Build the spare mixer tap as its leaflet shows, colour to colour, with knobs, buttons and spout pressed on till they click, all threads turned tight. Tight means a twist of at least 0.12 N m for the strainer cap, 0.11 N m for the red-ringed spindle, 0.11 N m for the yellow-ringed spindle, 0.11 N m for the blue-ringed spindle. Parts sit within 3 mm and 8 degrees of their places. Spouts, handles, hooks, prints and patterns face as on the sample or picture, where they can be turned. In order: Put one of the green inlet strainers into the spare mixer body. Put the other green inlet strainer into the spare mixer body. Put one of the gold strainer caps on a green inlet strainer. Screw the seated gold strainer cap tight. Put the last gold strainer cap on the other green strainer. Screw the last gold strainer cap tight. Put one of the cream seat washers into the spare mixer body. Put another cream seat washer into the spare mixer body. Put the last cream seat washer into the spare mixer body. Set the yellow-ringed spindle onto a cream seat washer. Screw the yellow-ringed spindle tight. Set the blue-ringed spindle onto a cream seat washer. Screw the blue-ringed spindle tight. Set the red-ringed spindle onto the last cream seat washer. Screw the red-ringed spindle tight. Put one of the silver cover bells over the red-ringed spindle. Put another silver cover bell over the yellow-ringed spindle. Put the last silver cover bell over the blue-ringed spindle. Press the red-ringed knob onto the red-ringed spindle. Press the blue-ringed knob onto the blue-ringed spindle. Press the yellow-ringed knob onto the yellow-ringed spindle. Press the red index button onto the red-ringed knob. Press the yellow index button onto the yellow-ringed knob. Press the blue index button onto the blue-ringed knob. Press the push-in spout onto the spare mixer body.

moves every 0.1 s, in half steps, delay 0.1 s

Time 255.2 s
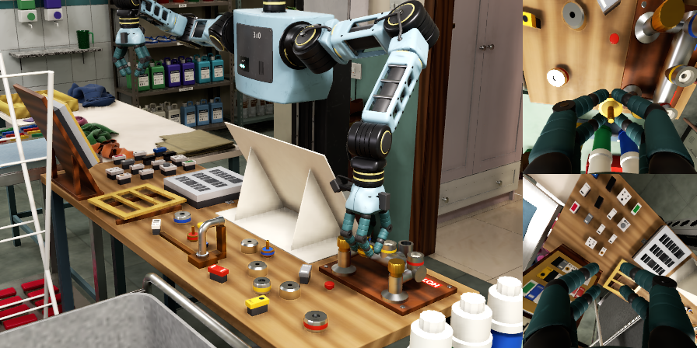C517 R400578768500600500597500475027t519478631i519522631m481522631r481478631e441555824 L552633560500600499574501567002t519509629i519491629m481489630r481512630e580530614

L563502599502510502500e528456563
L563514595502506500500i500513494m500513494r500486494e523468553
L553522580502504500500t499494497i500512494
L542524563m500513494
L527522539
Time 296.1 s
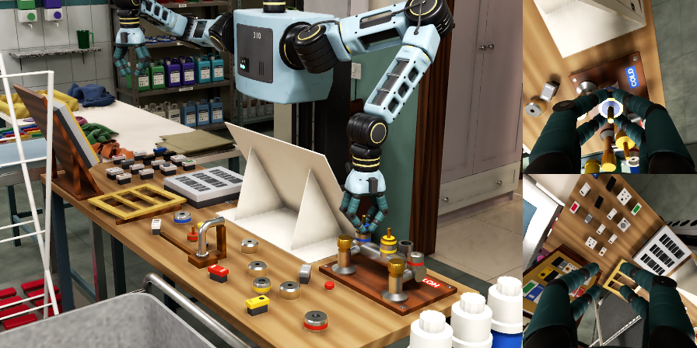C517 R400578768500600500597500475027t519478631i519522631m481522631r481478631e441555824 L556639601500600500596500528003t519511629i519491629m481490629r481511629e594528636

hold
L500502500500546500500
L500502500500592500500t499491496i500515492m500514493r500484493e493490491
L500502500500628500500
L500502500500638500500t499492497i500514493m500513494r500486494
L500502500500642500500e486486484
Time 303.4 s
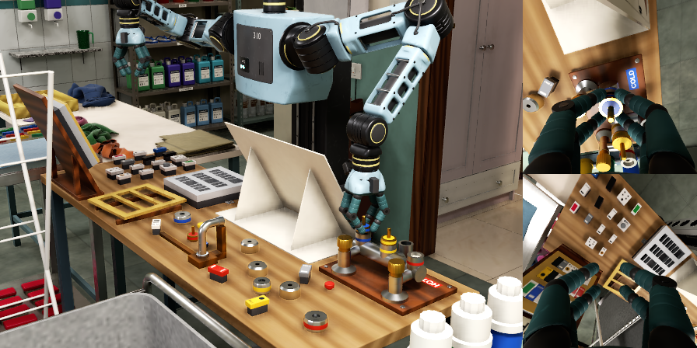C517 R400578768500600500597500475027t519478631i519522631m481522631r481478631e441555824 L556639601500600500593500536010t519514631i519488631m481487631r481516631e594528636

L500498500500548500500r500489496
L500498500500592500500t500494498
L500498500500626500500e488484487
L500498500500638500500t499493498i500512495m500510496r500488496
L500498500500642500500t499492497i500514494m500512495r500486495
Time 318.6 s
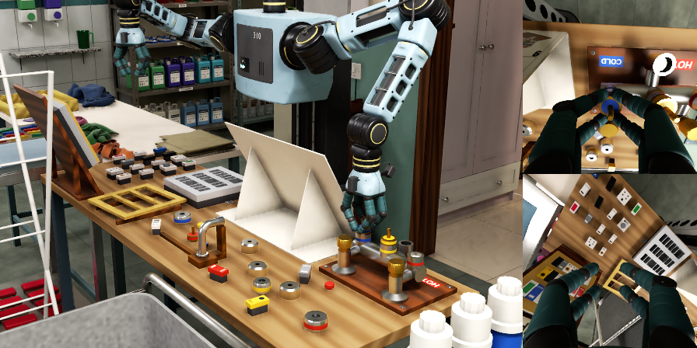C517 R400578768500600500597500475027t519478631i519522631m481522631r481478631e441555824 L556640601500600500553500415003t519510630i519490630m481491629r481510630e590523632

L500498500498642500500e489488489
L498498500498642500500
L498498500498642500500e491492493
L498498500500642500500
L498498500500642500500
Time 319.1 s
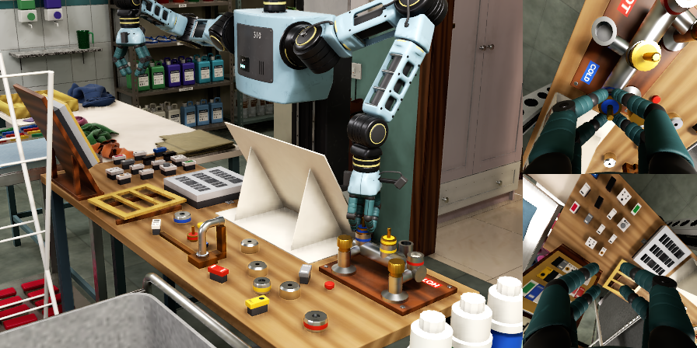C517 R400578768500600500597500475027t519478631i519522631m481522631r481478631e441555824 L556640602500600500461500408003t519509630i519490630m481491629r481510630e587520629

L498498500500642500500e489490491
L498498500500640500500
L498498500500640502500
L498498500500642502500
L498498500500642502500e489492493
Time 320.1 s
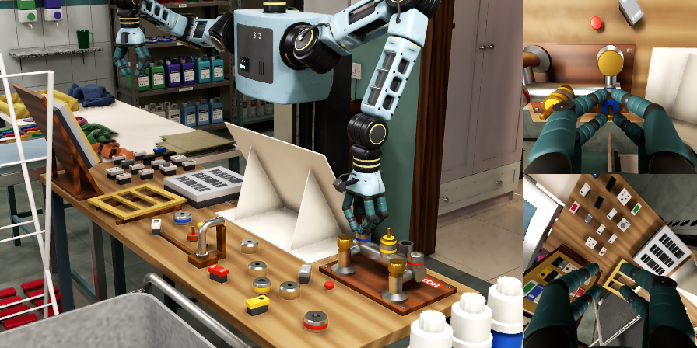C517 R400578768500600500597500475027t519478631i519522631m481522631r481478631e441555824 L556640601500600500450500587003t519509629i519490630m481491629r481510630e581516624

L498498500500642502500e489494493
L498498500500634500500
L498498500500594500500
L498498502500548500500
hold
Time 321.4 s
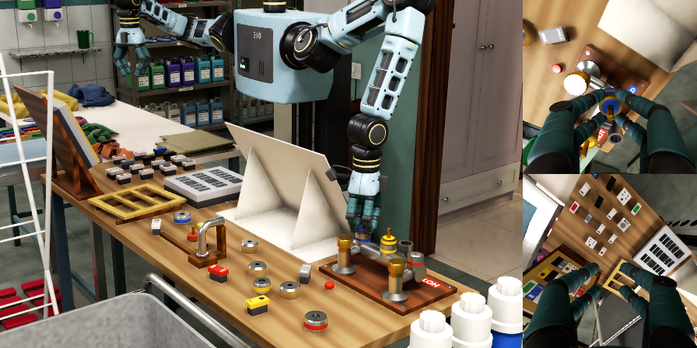C517 R400578768500600500597500475027t519478631i519522631m481522631r481478631e441555824 L556640601500600500542500591017t519518630i519484630m481485629r481516630e579515622

Lt500505501i500492501m500492501r500509501
L502500500i500498500m500498500r500503500
Lt500498500i500501500m500501500r500499500
hold
hold
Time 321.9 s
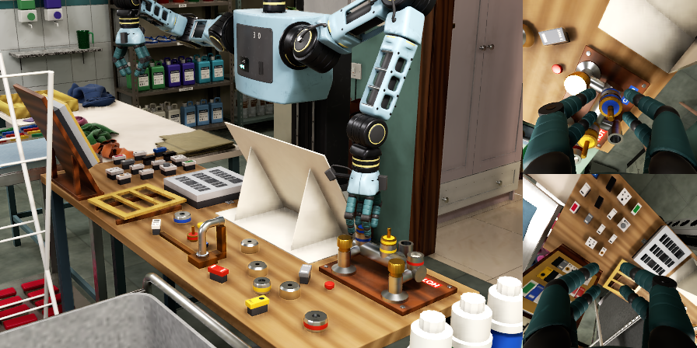C517 R400578768500600500597500475027t519478631i519522631m481522631r481478631e441555824 L556640601500600500542500591036t518526631i519474631m481474631r481526631e579515622

hold
L500498502500458500500
L500498502500414500500
L502500502500382500500e513506510
L502500500500374500500
L502500500500372500500
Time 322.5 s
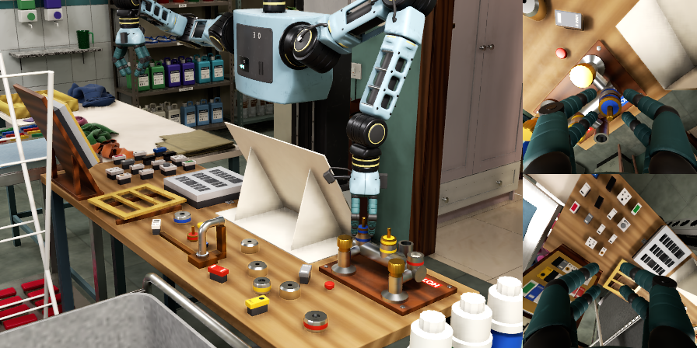C517 R400578768501600500597499475027t519478631i519522631m481522631r481478631e441555824 L556640601500600500504500600035t518525631i519474631m481474631r481525631e580515623

L502500500500372500500
L500500500500372500500e511508509
L500500500500372500500t500496500i500504500m500504500r500496500
L500500502500372500500t500496500i500507499m500507499r500494499
L502500502500372500500i500504500m500504500r500496500e513508510
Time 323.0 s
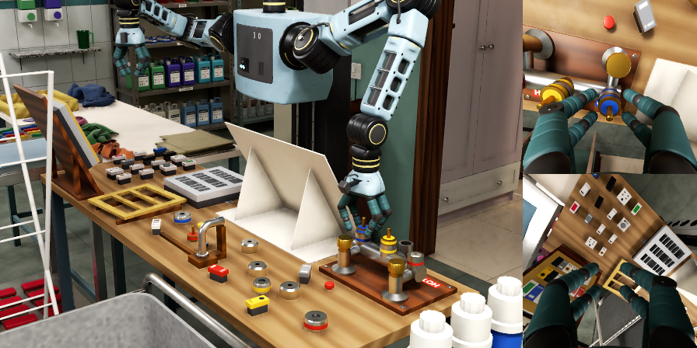C517 R400578768501600500597499475027t519478631i519522631m481522631r481478631e441555824 L556640601500600500421500561034t518525631i519475631m481475631r481525631e582517625

L500500502500372500500t500495499i500508498m500508498r500492498
L500498500500380500500t500496500i500503500m500503500r500497500
L500498500500414500500t500493500i500505500m500505500r500495500
Lt500496499i500507499m500507499r500494499
L500500500t500497501i500502501m500502501r500498501
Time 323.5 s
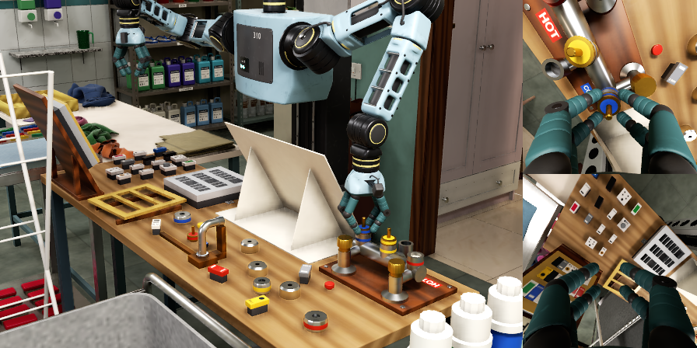C517 R400578768500600500597500475027t519478631i519522631m481522631r481478631e441555824 L556640601500600500403500476019t518518631i519483630m481483630r481518630e584518627

Lt500496501i500498501m500503501r500497501
Lt500497501m500497501r500498501
Lt500496500r500496500
Lt500496498i500507498m500507498r500495498
Lt500491496i500517494m500517494r500487494
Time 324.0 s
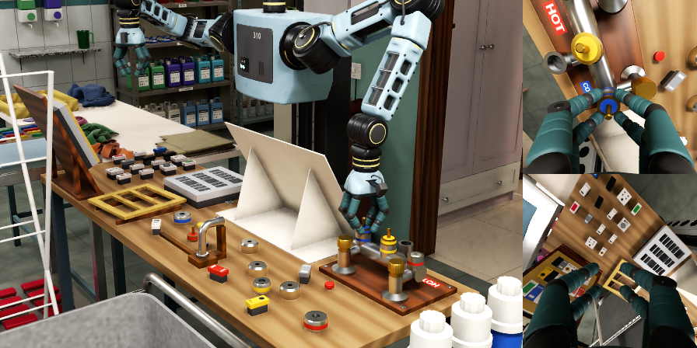C517 R400578768500600500597500475027t519478631i519522631m481522631r481478631e441555824 L556640601500600500404500470014t518513631i519483631m481484631r481513631e584518627

L502500502i500516494m500516494
L502500502500502500500t500491496i500515494m500515494r500487494
L500498500500520500500i500515493m500515493r500486493
L500498500500536500500t500489495i500517493m500517492r500483492
L500498500500534500500t500488494i500519491m500519491r500481491
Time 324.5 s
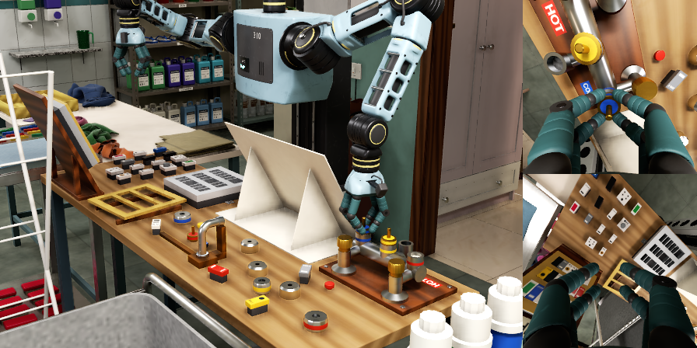C517 R400578768500600500597500475027t519478631i519522631m481522631r481478631e441555824 L556640601500600500404500473007t519510630i519487630m481488630r481511630e584518626

Lt500488494i500520490m500520490r500481490
hold
Li500521489
hold
L500498500500504500500
L500498500500520500500e504500503
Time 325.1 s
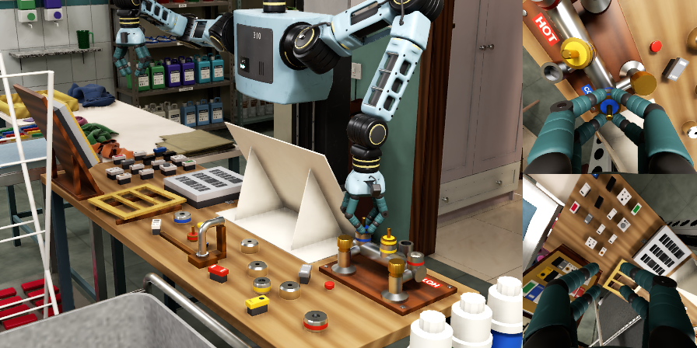C517 R400578768500600500597500475027t519478631i519522631m481522631r481478631e441555824 L556640602500600500401500488004t520508629i519488630m481490630r481509629e584518626

L500498500500536500500
L500498500500534500500m500519489
hold
hold
hold
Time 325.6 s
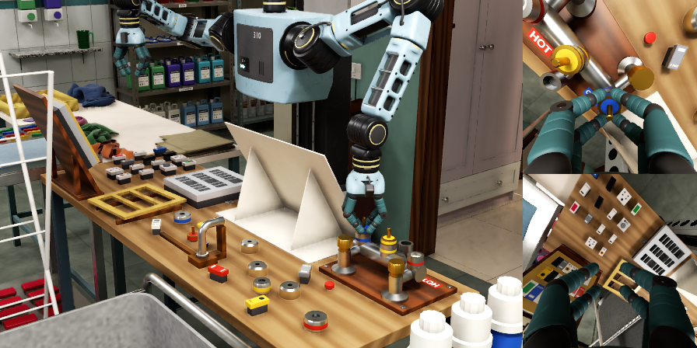C517 R400578768500600500597500475027t519478631i519522631m481522631r481478631e441555824 L556640602500600501400500505003t520508629i519488630m481492629r481509629e584518626

hold
Lt499492496i500518491m500515492r500485492
Lt499502500i500506497m500502498r500497498
Lt499514502i500491501m500488502r500512502
Lt499518502i500486501m500483502r500517502
Lt499518502i500485501m500481502r500518502
Lt499510501m500484501r500511501
Lt499503500i500496500m500494500r500504500
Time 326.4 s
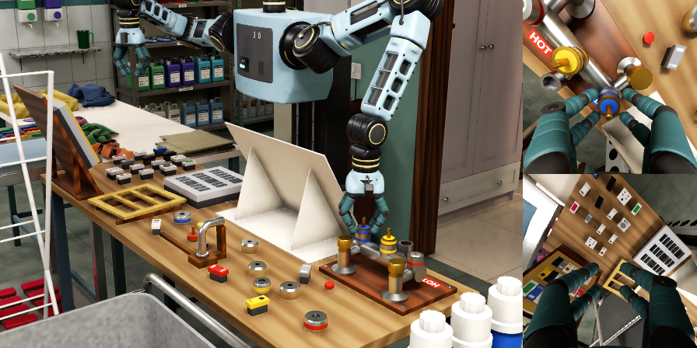C517 R400578768500600500597500475027t519478631i519522631m481522631r481478631e441555824 L556640601500600500400500506030t519524631i519477631m481479631r481522631e584518626

Lt499499500m500499500
L500494500i500501500m500502500
L500486500t500499500m500502500
L500472498
L501458494
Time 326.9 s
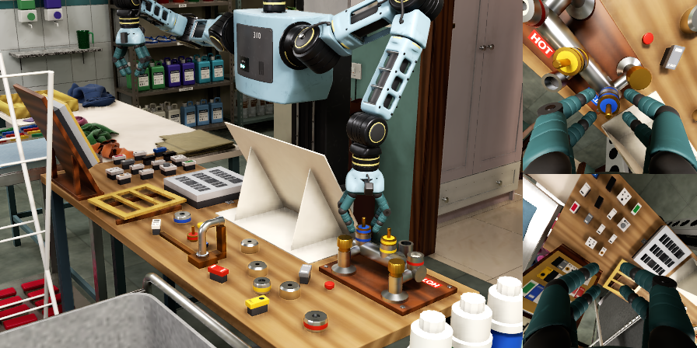C517 R400578768500600500597500475027t519478631i519522631m481522631r481478631e441555824 L556638601500600500400500506036t518526631i519473631m481473631r481526631e584517626

L496442482t500498499i500503499m500503499r500497499
L486430470t500492498i500511498m500512497r500488497
L466428456t500497499i500504499m500505499r500495499
L445434447t500492498i500512497m500513497r500488497
L417446448t500503502i500497502m500496502r500504502e495514476
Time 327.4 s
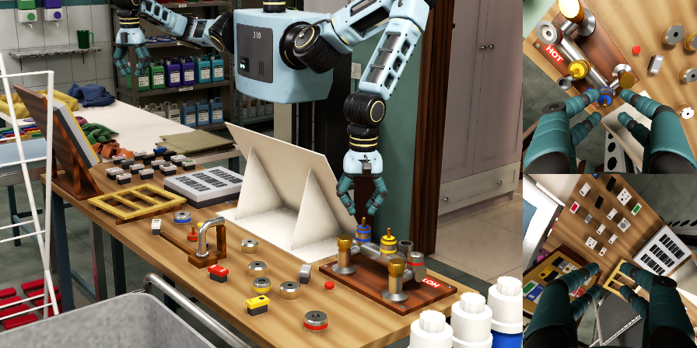C517 R400578768500600500597500475027t519478631i519522631m481522631r481478631e441555824 L553625596500600500400500506025t518521630i519480630m481480629r481519629e584512633

L394460459i500496502
L378474478t500505502m500493502r500507502
L371488499t500502500
L367498517
L367504533
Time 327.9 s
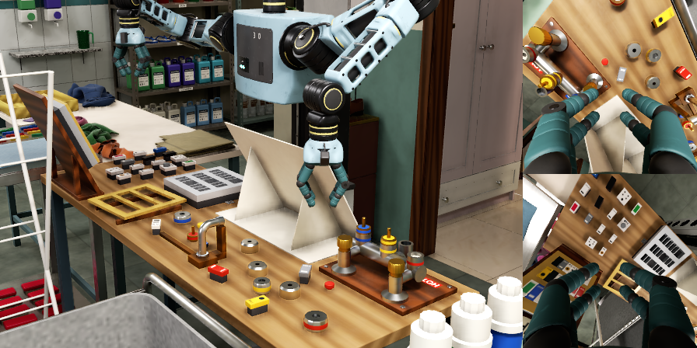C517 R400578768500600500597500475027t519478631i519522631m481522631r481478631e441555824 L532618589501600501400501506030t518524631i519477631m481477631r481523631e581516623

L373508547
L381512562
L387516573
L392520583
L395520588
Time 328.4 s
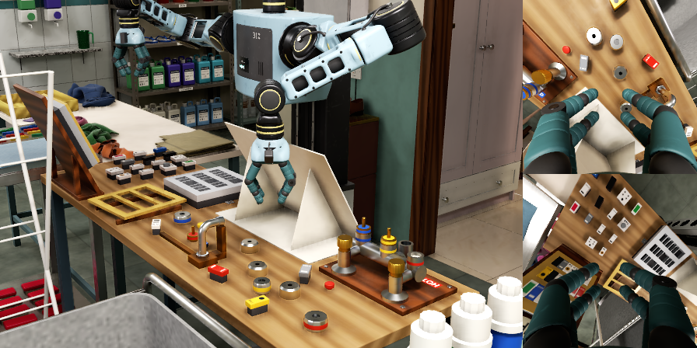C517 R400578768500600500597500475027t519478631i519522631m481522631r481478631e441555824 L502621601501600500400501506031t518524631i519477631m481477631r481524631e571531607

L395520590
L395520592e407660468
L395522592
L397524592498502502500
L401532592500506502500
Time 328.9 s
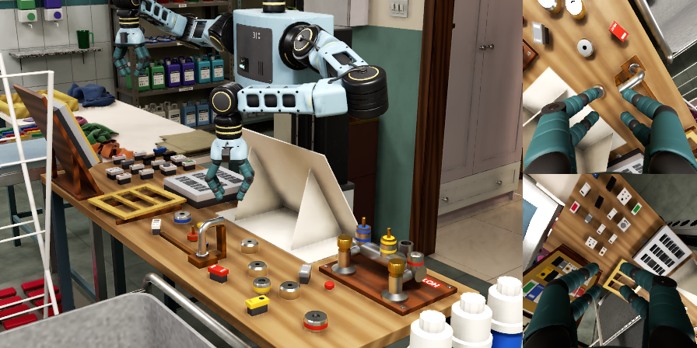C517 R400578768500600500597500475027t519478631i519522631m481522631r481478631e441555824 L479626620501600500400501505031t518524631i519477631m481477631r481524631e554563597

L412538586500520502500
L426546580500538502500
L441550570500564502500
L453554561500590502500
L466556549500602502500
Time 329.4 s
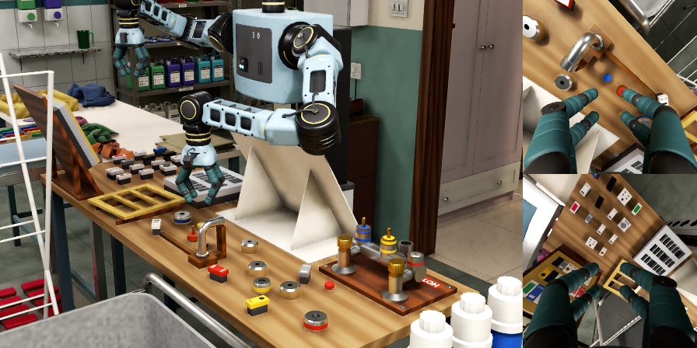C517 R400578768500600500597499475027t519478631i519522631m481522631r481478631e441555824 L461635637501600500405501530031t518524631i519477631m481477631r481524631e530583602

L474560536500598502500
L483562524500578502500
L490560515502552502500
L497552508502530502500
L501540504
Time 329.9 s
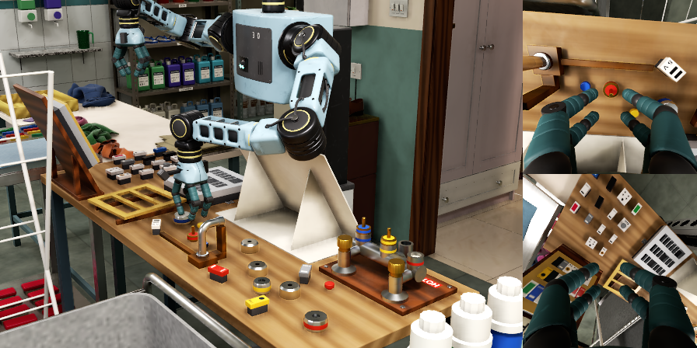C517 R400578768501600500597499475027t519478631i519522631m481522631r481478631e441555824 L455646644501600500437501577031t518524631i519477631m481477631r481524631e522587606

L502526500
hold
L504504499
hold
hold
hold
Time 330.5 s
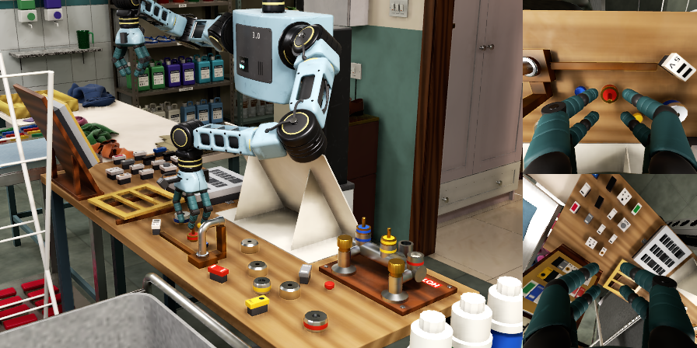C517 R400578768501600500597499475027t519478631i519522631m481522631r481478631e441555824 L455652644500600500441500581031t518524631i519477631m481477631r481524631e522589607

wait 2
Le494494497
Le486478488
Le479462481
Le475454477
hold
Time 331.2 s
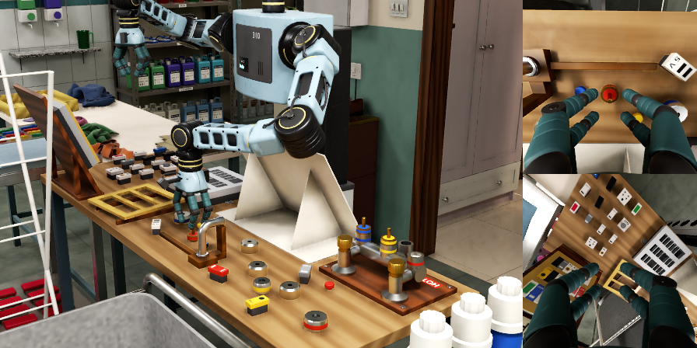C517 R400578768501600500597499475027t519478631i519522631m481522631r481478631e441555824 L455652644500600500441500581031t518524631i519477631m481477631r481524631e520586605

Le487478490
hold
hold
hold
L502512500
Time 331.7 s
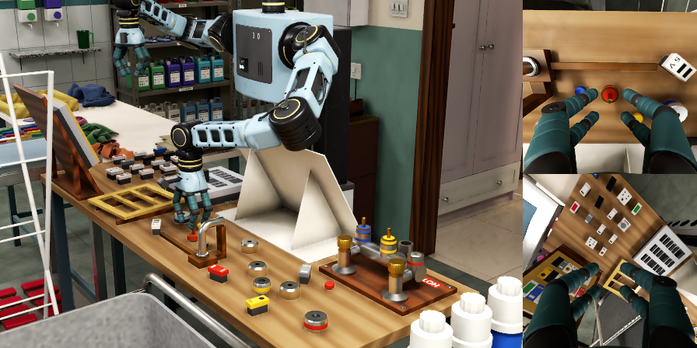C517 R400578768501600500597499475027t519478631i519522631m481522631r481478631e441555824 L455652644500600500441500581031t518524631i519477631m481477631r481524631e518581603

L502526500
L502542500
L504548499
L504542499498500500500
L504530501
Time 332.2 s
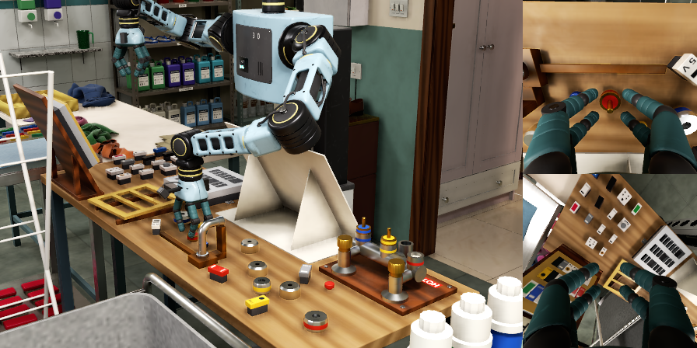C517 R400578768501600500597499475027t519478631i519522631m481522631r481478631e441555824 L455659644500600500441500581031t518524631i519477631m481477631r481524631e518583604

L502514500
hold
hold
Lt500494500i500506500m500506500r500494500
Lt500497500i500503500m500502500r500498500
Lt500494498i500510497m500510497r500490497
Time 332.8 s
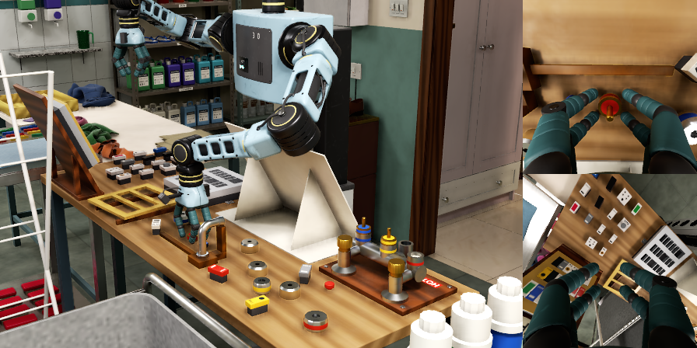C517 R400578768501600500597499475027t519478631i519522631m481522631r481478631e441555824 L455662644500600500441500581031t518524631i519477631m481477631r481524631e517585605

Lt500495500i500506500m500505500r500495500
hold
Li500503501m500502501r500498501
Lt500496501i500503501m500503501r500497501
Lt500497499i500505498m500504499r500496499
